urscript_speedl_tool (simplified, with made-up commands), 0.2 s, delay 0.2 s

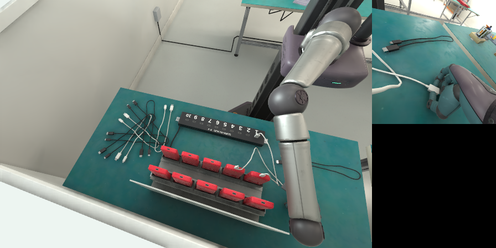R 377 758 31, -8 99 12, 94 3 33, 4, tips 18 33 106, 19 59 108, 7 44 65, -10 41 58, -22 41 52. Base. Camera 754, -5 89 45, 100 6 0

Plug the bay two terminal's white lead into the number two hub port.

speedl(in_tool([0.021, 0.046, 0.003, -0.06, 0.02, 0.48]), a=5)
rq_move(255)
set_thumb([0.000, 0.000, 0.000])
set_index([0.000, 0.000, 0.000])
set_middle([0.000, 0.000, 0.000])
set_ring([0.000, 0.000, 0.000])
set_little([0.000, 0.000, 0.000])
set_base([0.000, 0.000, 0.00])
